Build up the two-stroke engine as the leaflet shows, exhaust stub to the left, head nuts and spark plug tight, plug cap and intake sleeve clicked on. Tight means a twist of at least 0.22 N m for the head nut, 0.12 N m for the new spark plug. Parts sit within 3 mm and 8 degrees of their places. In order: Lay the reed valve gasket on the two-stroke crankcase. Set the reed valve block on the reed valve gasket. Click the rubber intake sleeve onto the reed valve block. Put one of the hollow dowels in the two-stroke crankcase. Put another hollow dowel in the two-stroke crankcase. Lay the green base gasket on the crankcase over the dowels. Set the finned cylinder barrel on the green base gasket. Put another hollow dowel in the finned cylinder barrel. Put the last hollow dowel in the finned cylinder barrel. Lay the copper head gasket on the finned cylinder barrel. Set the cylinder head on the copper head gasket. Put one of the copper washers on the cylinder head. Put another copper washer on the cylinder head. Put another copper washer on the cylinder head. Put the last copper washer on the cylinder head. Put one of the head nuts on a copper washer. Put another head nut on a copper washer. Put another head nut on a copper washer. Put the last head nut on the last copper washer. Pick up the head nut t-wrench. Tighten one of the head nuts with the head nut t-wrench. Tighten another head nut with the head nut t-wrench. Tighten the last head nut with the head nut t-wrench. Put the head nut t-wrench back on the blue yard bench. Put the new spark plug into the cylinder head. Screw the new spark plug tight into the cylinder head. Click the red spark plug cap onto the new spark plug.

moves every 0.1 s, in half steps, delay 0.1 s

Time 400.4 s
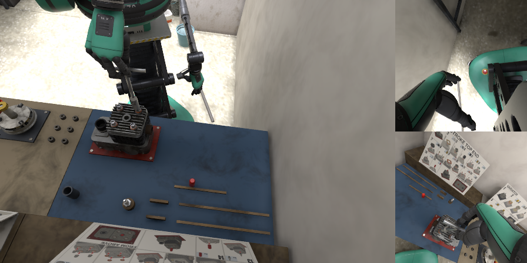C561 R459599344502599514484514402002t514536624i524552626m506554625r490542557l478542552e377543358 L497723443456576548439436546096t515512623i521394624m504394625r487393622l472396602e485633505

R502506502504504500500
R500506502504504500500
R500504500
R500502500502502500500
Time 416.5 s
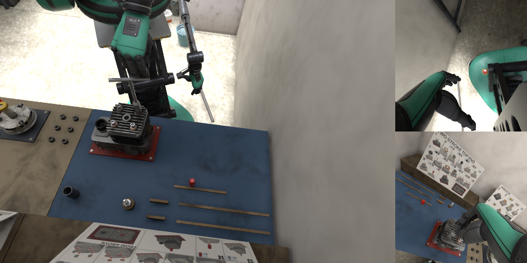C561 R470604347501600499477499403000t515539624i523547624m506544622r490543556l478542551e393538359 L497723443456576548438436546096t515512623i521394624m504394625r487393622l472396602e485633505

R493504511r500499503
R489496521t501503499i501503501m500506502
R488478519t500497500i501507501m500511502r500498503l500500502
R488466513500494500500t500489500i501511500m500516501r500498504l501497503
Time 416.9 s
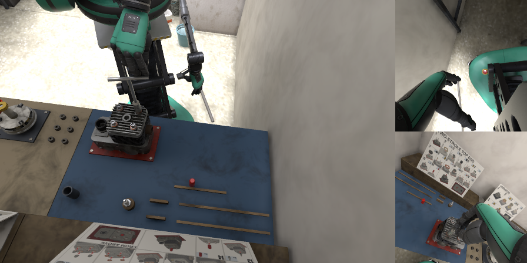C561 R468603350501600499477500403000t516540624i524551625m506551625r490541560l478541554e391537360 L497723442456576548439436546096t515512623i521394624m504394625r487393622l472396602e486633505

R486472502500486500500t500486501i501515501m500516501r500498504l501498504
R481484490502474500500i500512500r500499503e453504502
R476494479504462500500r500500502l500500502
R473498474510456501500t500499500r500500502l500500502
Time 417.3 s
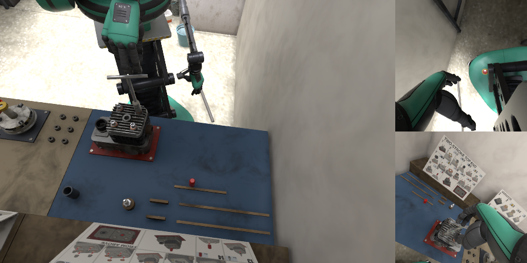C561 R464598349500600500495501400025t516527624i524566626m506567626r490539564l479539558e381538360 L497723443456576548439436546096t515512623i521394624m504394625r487393622l472396602e485633505

R475500475518458502500i499500500m501499500
R478500479520466502500r500501501
R486498486516476500500r500501501
R493498491508486499500
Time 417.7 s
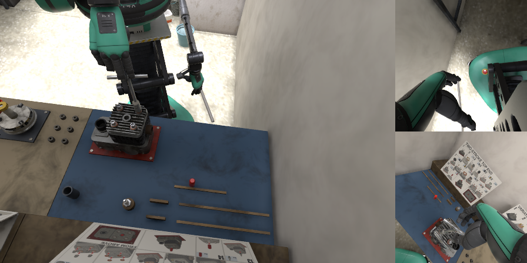C561 R460598344498599513520513403024t516527624i524566626m507566626r490540566l479539559e370546358 L497723443456576548439436546096t515512623i521394624m504394625r487393622l472396602e485633505

R499500496504494500500
hold
R500500500500500500500
hold
hold
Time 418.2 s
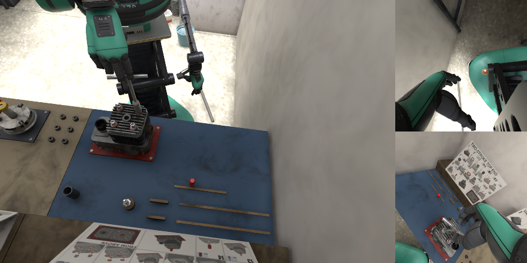C561 R459598344497599514523514404024t516527624i524566626m507566626r490540566l479539559e369547358 L497723443456576548439436546096t515512623i521394624m504394625r487393622l472396602e485633505

hold
hold
R500502500500506500500
R500504500500512502500
R500506500500514502500
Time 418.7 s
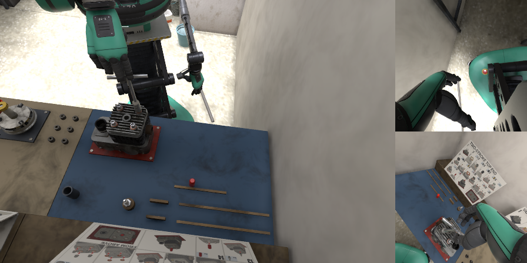C561 R459599344497599514519515403024t516527624i524566626m507566626r490540566l479539559e370546358 L497723443456576548439436546096t515512623i521394624m504394625r487393622l472396602e485633505

R500510500500514500500e512492501
R500516500500512500500e508494501
R500524502
R500526502
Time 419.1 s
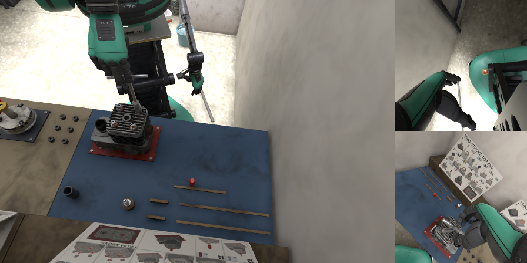C561 R459602344498599514511515402024t516527624i524566626m507566626r490540566l479539559e372545358 L497723443456576548439436546096t515512623i521394624m504394625r487393622l472396602e485633505

R500524500
R500514500
R500504500500502500500
hold
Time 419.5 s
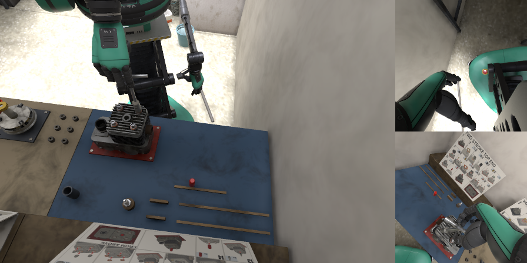C561 R459606344498599515511515402024t516527624i524566626m507566626r490540566l479539559e372547357 L497723443456576548439436546096t515512623i521394624m504394625r487393622l472396602e485633505

Rt499503500i500496500m500496500
Rt499505500i500494500m500494500
Ri500494500m500494500
Rt500504500i500494499m500494499
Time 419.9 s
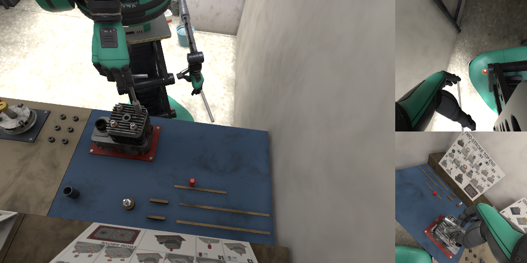C561 R459606344498599515510515402015t515531624i524561626m507561626r490540566l479539559e372546357 L497723443456576548439436546096t515512623i521394624m504394625r487393622l472396602e485633505

Rt500504500i500494499m500494499
Rt500504500i500494500m500494500
Rt500504500m500495500
Rt500505500i500495500m500495500
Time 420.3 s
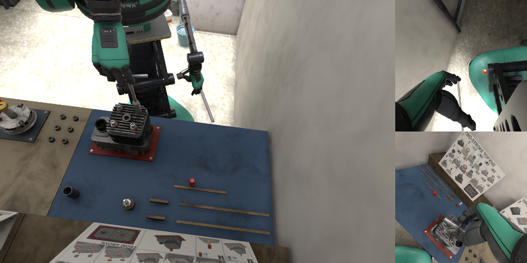C561 R459606344498599515510515402004t515535625i524555626m507554626r490540566l479539559e372546357 L497723443456576548439436546096t515512623i521394624m504394625r487393622l472396602e485633505

Rt500502499i500499499m499499499
Rt501505498i499499499m499498498r500500498l500501499
Rr500500497l500501498
Rt500506499i499496500m500496499l501500497
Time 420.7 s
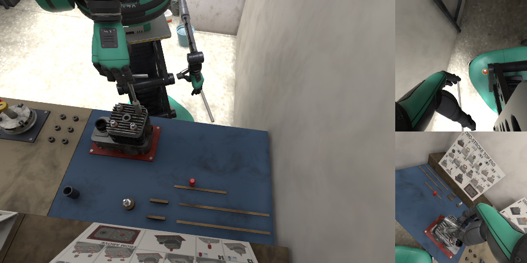C561 R459606344498599515510515402003t515536624i523554625m506554625r490540564l479540558e372546357 L497723443456576548439436546096t515512623i521394624m504394625r487393622l472396602e485633505

Ri500496499r500500497l500500498
Rr500500497l500500498
Rl500501498
R500498500
